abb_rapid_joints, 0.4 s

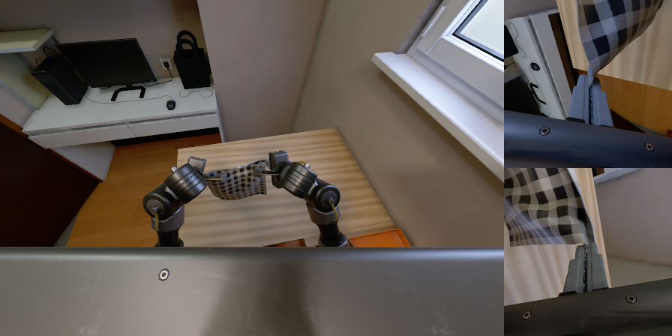R joints 6 2 -23 132 -38 -88 -42, 465 -63 323, 70 26 -67, 66 14 74, 2. L joints 3 -2 -11 141 -47 -115 -53, 425 192 326, 61 18 -77, -79 25 -56, 2. Torso joints 943. Base. Head 0 58. Camera 119 0 844, 53 0 -85, 0 -100 0
T_ROB_R: MoveAbsJ [5.8,1.5,-22.7,131.9,-38.0,-88.2,-42.3], vmax, fine, tool0;
T_ROB_R: g_MoveTo 1.9;
T_ROB_L: MoveAbsJ [2.9,-2.3,-10.6,141.1,-46.6,-115.4,-53.0], vmax, fine, tool0;
T_ROB_L: g_MoveTo 2.0;
Set_torso [942.6];
Set_base [0.0,0.0,0.0];
Set_head [0.0,58.1];

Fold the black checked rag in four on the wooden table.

T_ROB_R: MoveAbsJ [5.9,2.1,-23.0,131.6,-38.4,-88.0,-41.2], vmax, fine, tool0;
T_ROB_R: g_MoveTo 3.9;
T_ROB_L: MoveAbsJ [2.6,-2.2,-10.6,140.9,-46.6,-115.0,-52.8], vmax, fine, tool0;
T_ROB_L: g_MoveTo 3.9;
